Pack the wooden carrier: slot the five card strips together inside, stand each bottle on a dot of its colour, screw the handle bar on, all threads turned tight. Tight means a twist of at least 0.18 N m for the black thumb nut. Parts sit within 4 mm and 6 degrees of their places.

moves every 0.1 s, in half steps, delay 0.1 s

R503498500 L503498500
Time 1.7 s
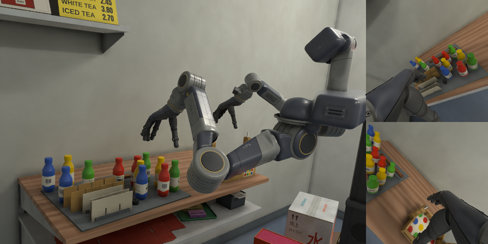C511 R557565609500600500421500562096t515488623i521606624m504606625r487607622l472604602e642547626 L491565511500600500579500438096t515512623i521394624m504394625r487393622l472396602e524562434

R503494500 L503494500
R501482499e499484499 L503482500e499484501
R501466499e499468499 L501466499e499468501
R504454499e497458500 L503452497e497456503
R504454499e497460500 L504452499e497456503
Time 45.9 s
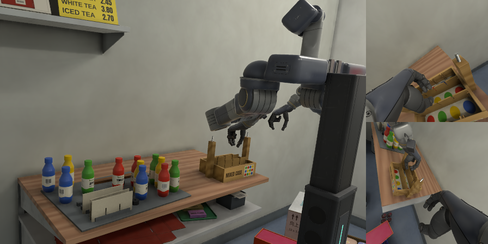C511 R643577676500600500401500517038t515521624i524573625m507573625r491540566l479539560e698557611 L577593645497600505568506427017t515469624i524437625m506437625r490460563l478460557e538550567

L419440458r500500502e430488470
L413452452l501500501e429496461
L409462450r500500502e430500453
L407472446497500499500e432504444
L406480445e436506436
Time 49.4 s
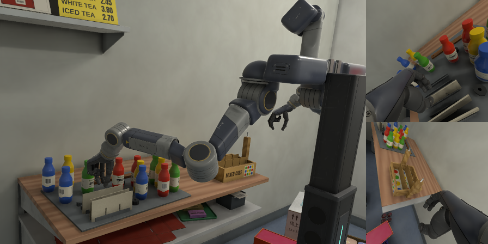C511 R643577676500600500401500517038t515521624i524573625m507573625r491540566l479539560e698557612 L438613520500600501568500427017t515469624i524437625m506437625r490460566l479461559e522566462

hold
L502498499
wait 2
L503498501
L504498502
L503500501
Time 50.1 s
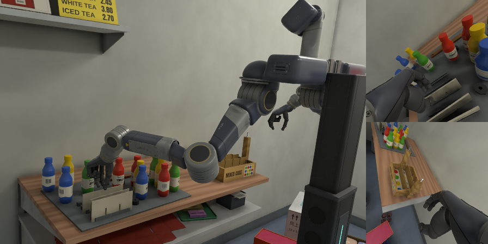C511 R643577676500600500401500517038t515521624i524573625m507573625r491540566l479539560e698557612 L438613520500600500568500427017t515469624i524437625m506437625r490460566l479461559e522566462

hold
hold
hold
L502510499499502498500t500496500i500505500m500505500
L503524501499504498500
L501530502t500496500i500505500m500505500
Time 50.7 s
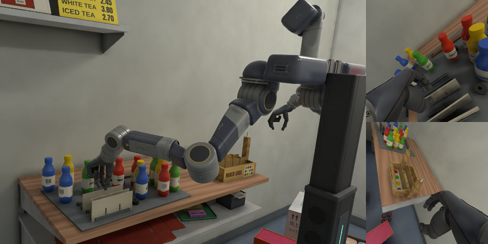C511 R643577676500600500401500517038t515521624i524573625m507573625r491540566l479539560e698557612 L438615520501600500568499426012t515467624i524440626m506440625r490460566l479461559e522567463

L502528499t500496500i500505500m500505500
L502516499t500496500i500505500m500505500
Lt500496500i500506500m500505500
L502500499t500496500m500504500
Lt501496499i499502499m500501499
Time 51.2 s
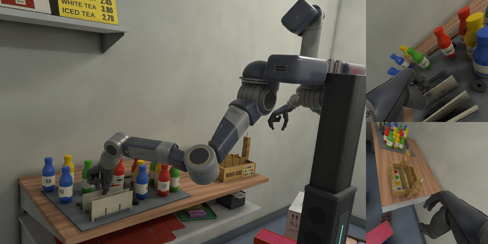C511 R643577676500600500401500517038t515521624i524573625m507573625r491540566l479539560e698557612 L438620521501600500567500426001t515463625i524447626m506447626r490460566l479461559e522569464

Lt502488495i498504497m500504497r500500498l500500498
Lt502482492i498507496m499507495r500500497
Li498509496l501500497
Lt502484494m499508496r500500497
L501484497r500500497l501500498
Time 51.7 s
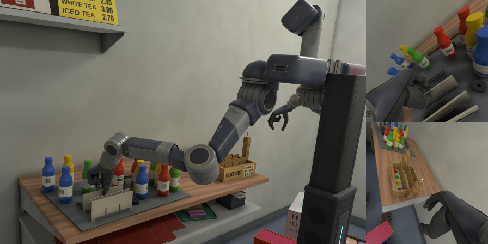C511 R643577676500600500401500517038t515521624i524573625m507573625r491540566l479539560e698557612 L438620521501600500567499426000t515460623i524447625m505447625r491460563l479461557e522569464

L501460497r500500497l500500498
L502432499r500500497l500500498e489474483
L504408499e483462478
L512394507500502500500r499499497l500499498e481460479
L522392519502506499500e482460483
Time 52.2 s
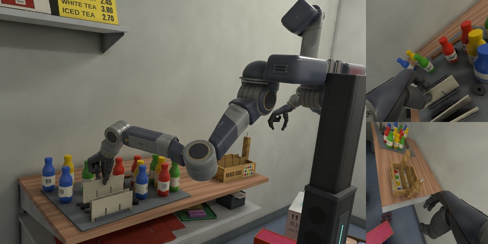C511 R643577676500600500401500517038t515521624i524573625m507573625r491540566l479539560e698558612 L439604521500600500567500426000t515460624i524447625m505447625r491460559l479460554e519561459

L536400533503512501500e483466489
L549412545503516501500r500499499l500499498e486472493
L561426553503520498500e484476498
L569438560503522498500e484482505
L575448566504524499500t502484494r500498499e485488510
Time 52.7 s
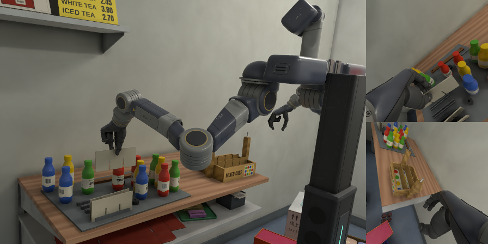C511 R643577676500600500401500517038t515521624i524573625m507573625r491540566l479539560e698557612 L451580532501600502556501417000t515460624i524447625m505447625r490459557l478459551e515554458

L577456569504526499500e481490515
L578462571504526499500e479492519
L581468571504526499500e478494522
L582474573505526497500e475494528
L582478573505526497500e473496535
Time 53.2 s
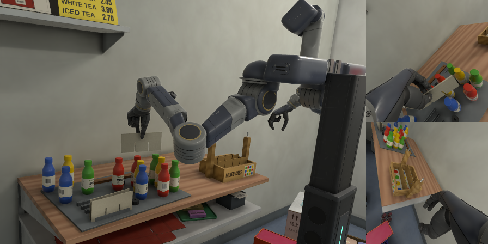C511 R643577676500600500401500517038t515521624i524573625m507573625r491540566l479539560e698557612 L470570550501600505537504407000t515460624i524447625m505447625r490457556l478459551e511552461

L582482573504526499500e472496538
L582484573504526499500e471494543
L582484573504526499500e469494551
L582486573504526499500e470494556
L582486573506526498500e471492565
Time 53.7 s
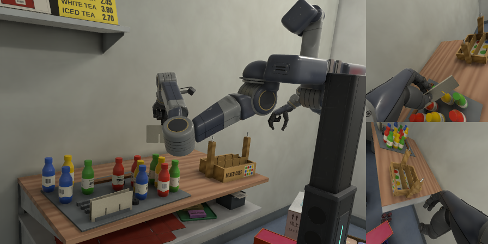C511 R643577676500600500401500517038t515521624i524573625m507573625r491540566l479539560e698557612 L495564573504600508511508401000t515460624i524447625m505447625r490457556l478459551e502550476

L583488575506526498500e471490569
L582490573504526499500e475490574
L582490573504526499500e478490579
L582492573506526498500e484490580
L582494573506526498500
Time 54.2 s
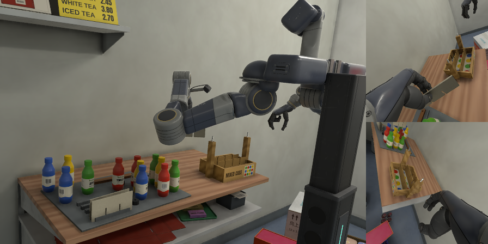C511 R643577676500600500401500517038t515521624i524573625m507573625r491540566l479539560e698558612 L517562594507599510486511402000t515460624i524447625m505447625r490457556l478459551e495547496

L582494573504526499500
L582496573504526499500
L583500575506526498500e508488593
L582504573506526498500
L581506571507526500500
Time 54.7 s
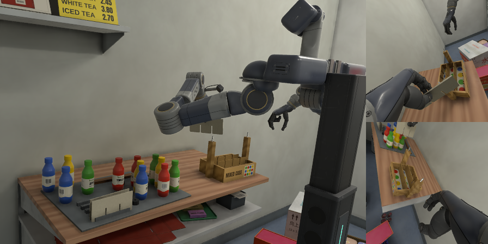C511 R643577676500600500401500517038t515521624i524573625m507573625r491540566l479539560e698557612 L540561615511599512462515409000t515460624i524447625m505447625r490457556l478459551e496544522

L581510571506526501500
L579516572504526499500e538494590
L579520572506526498500e543496584
L577528569506526498500t501484494e552504578
L576536567506524498500e558510574
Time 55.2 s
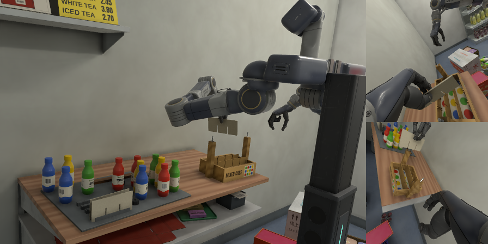C511 R643577676500600500401500517038t515521624i524573625m507573625r491540566l479539560e698557611 L562566636514598513441519422000t515460624i524447625m505447625r490457556l478459551e507544545

L571548564504522499500
L565562558504520499500
L554578548504518499500
L539592534504514499500
L522592519504508499500e542532516
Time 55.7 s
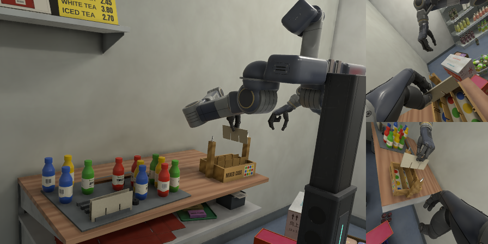C511 R643577676500600500401500517038t515521624i524573625m507573625r491540566l479539560e698558611 L580583652517598512427521435000t514460624i524448625m505447625r490457556l478459551e525550560

L509576506
L502550499
L499524496
L498506497
L501500497
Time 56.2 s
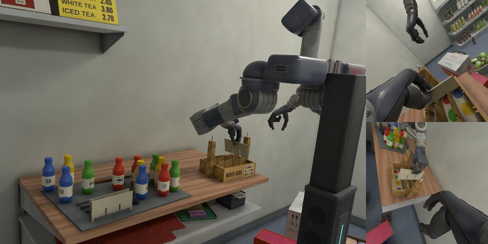C511 R643577676500600500401500517038t515521624i524573625m507573625r491540566l479539560e698558611 L582598654518598513425522437000t514460624i524448625m505447625r490457556l478459551e529555560

L501500497
hold
hold
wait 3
L498498494
hold
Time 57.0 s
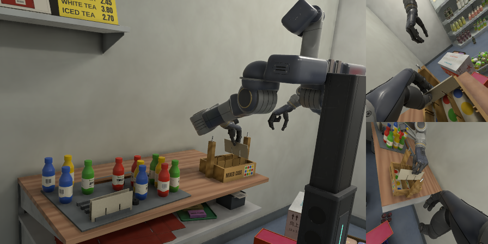C511 R643577676500600500401500517038t515521624i524573625m507573625r491540566l479539560e698558611 L582598655518598513425522437000t514460624i524448625m505447625r490457556l478459551e529555559

hold
L501498494
hold
hold
L499502498499504503500
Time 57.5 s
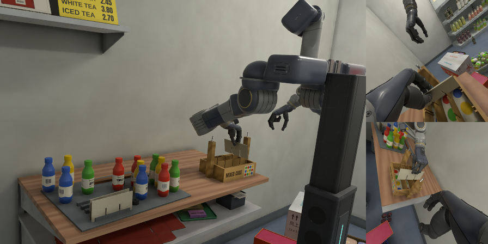C511 R643577676500600500401500517038t515521624i524573625m507573625r491540566l479539560e698558611 L582598654518598513425522437000t514460624i524448625m505447625r490457556l478459551e528555559

L500506500499508506500
L502506499
L501508497
L501510497500502500500
L502512499
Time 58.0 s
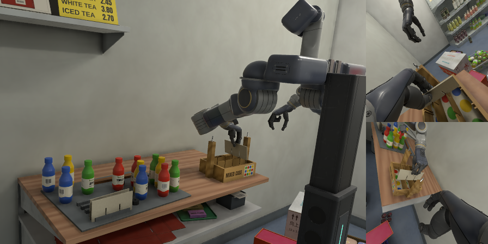C511 R643577676500600500401500517038t515521624i524573625m507573625r491540566l479539560e698558611 L582600654516598512422520440000t514460624i524448625m505447625r490457556l478459551e530555561

L502512499500500500500
L502514499
L503512498499500503500
L503510498498500504500
L504508499496500505500
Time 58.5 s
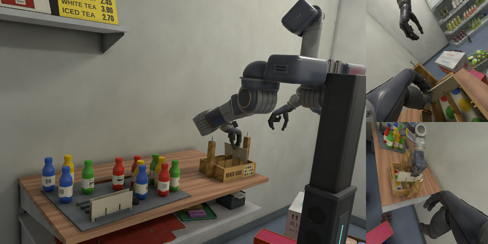C511 R643577676500600500401500517038t515521624i524573625m507573625r491540566l479539560e698558611 L583604655515598512422519440000t514460624i524448625m505447625r490457556l478459551e532556561

L506508501494500506500
L504504499
hold
hold
L504506499497500507500
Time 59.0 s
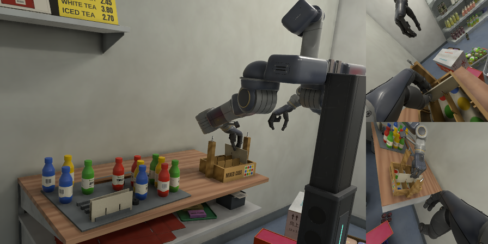C511 R643577676500600500401500517038t515521624i524573625m507573625r491540566l479539560e698558611 L583605656512599508421514440000t514460624i524448625m505447625r490457556l478459551e534554563

L509512503492500513500
L509518503492498513500
L506522501494498509500
L502530499
L501534497
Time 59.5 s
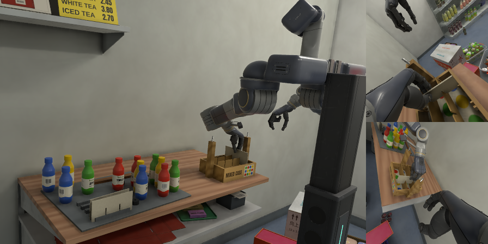C511 R643577676500600500401500517038t515521624i524573625m507573625r491540566l479539560e698557611 L585610657503600503421504439000t514460624i524448625m505447625r490457556l478459551e541552568

L500538493
L500538493
L501532494
L499522496
hold
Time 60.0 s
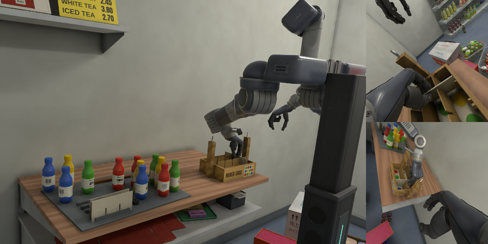C511 R643577676500600500401500517038t515521624i524573625m507573625r491540566l479539560e698558611 L585618657503600503421504439000t514460624i524448625m505447625r490457556l478459551e544554568

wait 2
Lt501492497i499505498m500504498
Lt500501500i500501500m500501500
L498498497t500501500i500498500m500499500
Lt500502500i500497500m500497500
L499492496t500503500i500496500m500496500
L499482496t500507500i500492500m500492500r500501502l500501501
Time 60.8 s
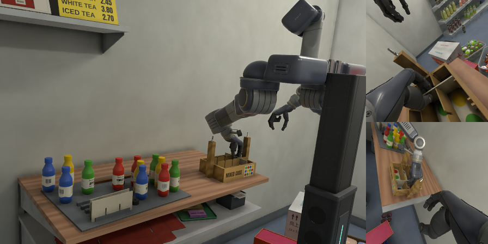C511 R643577676500600500401500517038t515521624i524573625m507573625r491540566l479539560e698558612 L585619657503600503421504439003t514463624i524445625m505445625r490457556l478459551e544554567

L499458496t501505500r500503503l500502505e482480502
L496434493m501496500r500502506e469472501
L488412486500496500500r500501504e452470493
L481400474500492500500l501500502e438470486
L466402460500488500500m500499500r500500502
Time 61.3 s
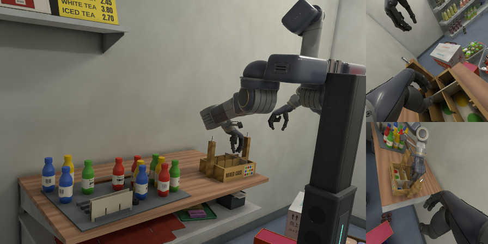C511 R643577676500600500401500517038t515521624i524573625m507573625r491540566l479539560e698558611 L583603655503600503422504437015t515468624i524438625m506438625r490460562l478461556e533548565

L454412449497484499500t500501500l500500502
L445426438497482499500r500500502l500500502
L438438431500478500500r500500502
L432452425500476500500r500500502l500500502e426488431
L428464420497474499500e433492424
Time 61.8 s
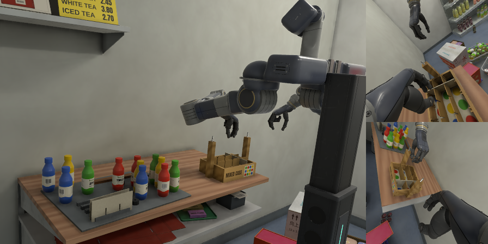C511 R643577676500600500401500517038t515521624i524573625m507573625r491540566l479539560e698558611 L569583640502600504435504424017t515469624i524438625m506437625r490460565l478461558e511544550

L427474419497474499500e442498419
L425482420497474499500r500500501l501500500e450506413
L424490418497474499500e457508409
L424494418499472498500e465510403
L423498416500472500500e474514399
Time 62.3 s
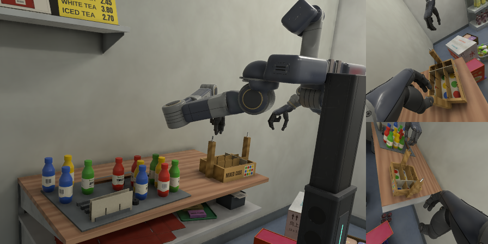C511 R643577676500600500401500517038t515521624i524573625m507573625r491540566l479539560e698557612 L548577619502600503456503410017t515469624i524438625m506437625r490460566l479461559e498546525

L423502416498474501500e483512401
L424506418497474499500e492514400
L424508418497474499500e500514399
L424510418498474501500e509516401
L423512419498472501500e517516402
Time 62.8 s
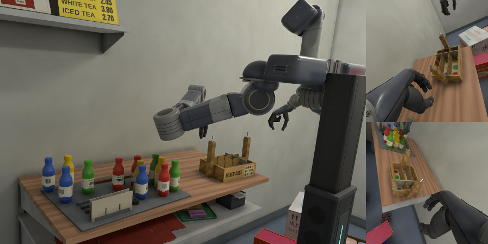C511 R643577676500600500401500517038t515521624i524573625m507573625r491540566l479539560e698558612 L527579597502600503480503402017t515469624i524438625m506437625r490460566l479461559e496550496

L424514418497472499500e525516404
L424514418498474501500e533514409
L425516420498474501500e538514413
L425516420498474501500e542512422
L424518421499472498500e545510430
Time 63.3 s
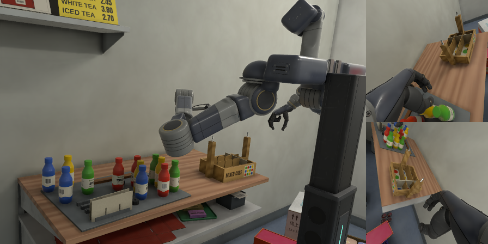C511 R643577676500600500401500517038t515521624i524573625m507573625r491540566l479539560e698557612 L506583575501600502506502400017t515469624i524438625m506437625r490460566l479461559e506555471

L424518421499472498500e546508436
L425518420498474501500e546508443
L425520420498474501500e545508451
L425520420498474501500e543508460
L425520420498474501500e538506467
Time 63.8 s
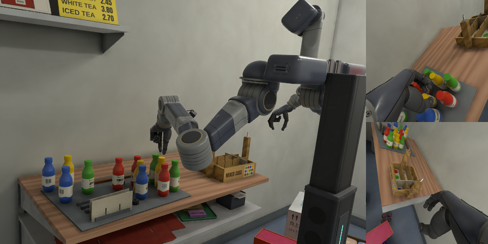C511 R643577676500600500401500517038t515521624i524573625m507573625r491540566l479539560e698557612 L486588553501600502531501405017t515469624i524438625m506437625r490460566l479461559e519557456

L425522420498472501500e535504472
L425526420498472501500e529504478
L427528421500474500500e523506485
L428528423500474500500e519506490
L429532422498474501500e514506493
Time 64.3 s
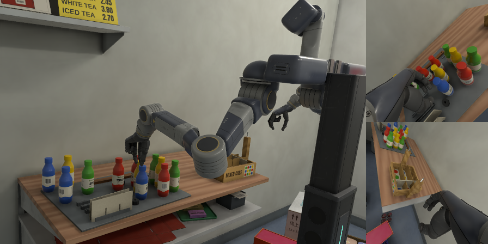C511 R643577676500600500401500517038t515521624i524573625m507573625r491540566l479539560e698557612 L465595532501600501554501416017t515469624i524438625m506437625r490460566l479461559e527559450

L430538424498474501500e509506499
L434546429498476501500e507510503
L442552438498478501500e503512508
L462556458498486501500e504518509
L482550481e505518511
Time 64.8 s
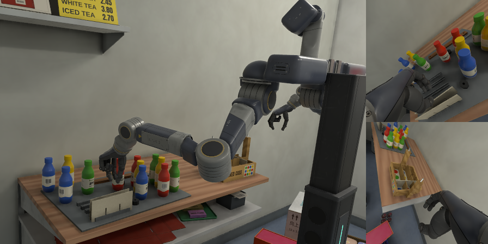C511 R643577676500600500401500517038t515521624i524573625m507573625r491540566l479539560e698557612 L447608514501600500571500430017t515469624i524438625m506437625r490460566l479461559e529562451

L496528493501498502500e504512507
hold
hold
L502498499
hold
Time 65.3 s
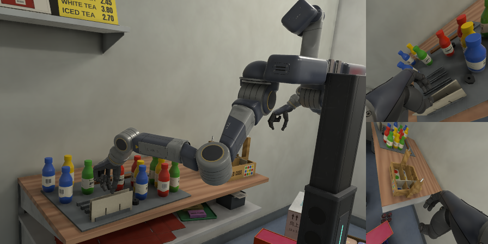C511 R643577676500600500401500517038t515521624i524573625m507573625r491540566l479539560e698557612 L446613512500600500572500431017t515469624i524438625m506437625r490460566l479461559e530563452

hold
hold
L501500502
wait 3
L502508499
L503518498
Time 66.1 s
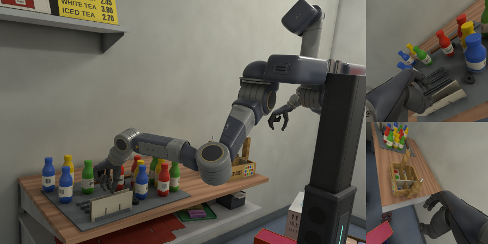C511 R643577676500600500401500517038t515521624i524573625m507573625r491540566l479539560e698557612 L446614513500600500572500431017t515469624i524438625m506437625r490460566l479461559e529564453

L503520501
L502518499
L498518501
L495516503
L498510504
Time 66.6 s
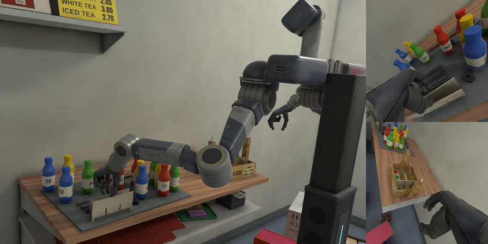C511 R643577676500600500401500517038t515521624i524573625m507573625r491540566l479539560e698557612 L446619513500600500572500431017t515469624i524438625m506437625r490460566l479461559e530566454

hold
hold
L501498497
Lt500498500i500503500m500503500
L506500494t500497500i500504500m500504500
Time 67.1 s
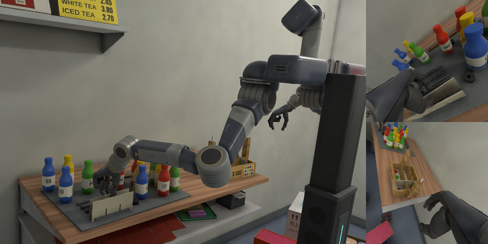C511 R643577676500600500401500517038t515521624i524573625m507573625r491540566l479539560e698557612 L445620513500600500572500431016t515469624i524438625m506438625r490460566l479461559e530566455

L511500491i500504500m500504500
Lt500497500i500504500m500504500
Li500504500m500504500
Lt500498501i500505500m500504500
Lt500497501i500505500m500505500
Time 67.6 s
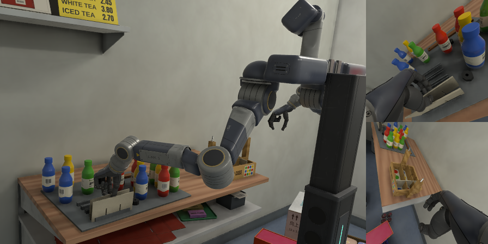C511 R643577676500600500401500517038t515521624i524573625m507573625r491540566l479539560e698557612 L447620512500600500572500431006t515465624i524444625m506444625r490460566l479461559e531567454

Lt500496500i500505500m500505500
Lt500495500m500504500
Lt500495498i499502499m500501499
Lt501488495i498505497m500503497r500500497l500500498
Lt502481492i497508496m499507495
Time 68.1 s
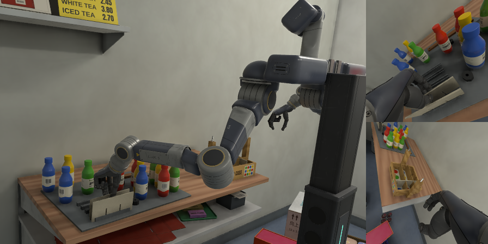C511 R643577676500600500401500517038t515521624i524573625m507573625r491540566l479539560e698557612 L447620512500600500572500431000t515462624i524448625m506447625r490460565l479461559e531567454

Lr500500497l500500497
Lm499508496r500500497
Li498509496l501499498
Lr500500497l501499498
L502496499r500500497l500499498
